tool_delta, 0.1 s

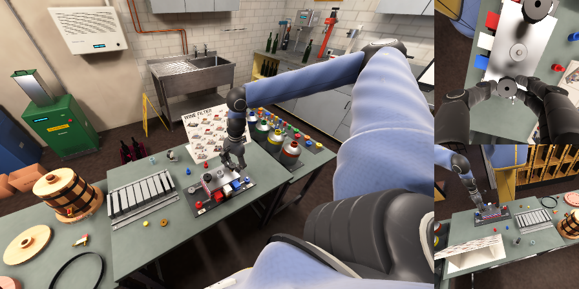R 75 621 525, 0 100 0, -70 0 72, 34, tips 0 -30 177, 15 27 178, -15 27 178. Base. Camera 773, 0 67 74, 100 0 0

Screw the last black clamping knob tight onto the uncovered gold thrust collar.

R499500500500500453507t500496500i500503500m500504500 B500500500
